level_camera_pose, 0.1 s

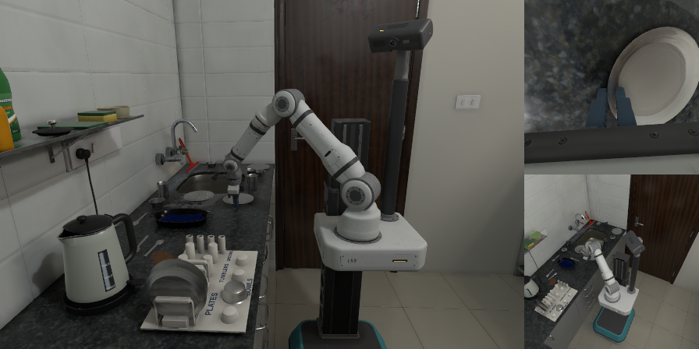R -130 562 1422, 2 95 31, 6 -31 95, 11. Base. Camera 1419, 0 29 96, 100 2 0
R468641605502595531506469595011 B500500500

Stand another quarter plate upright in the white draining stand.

R468641606502595531506469595008
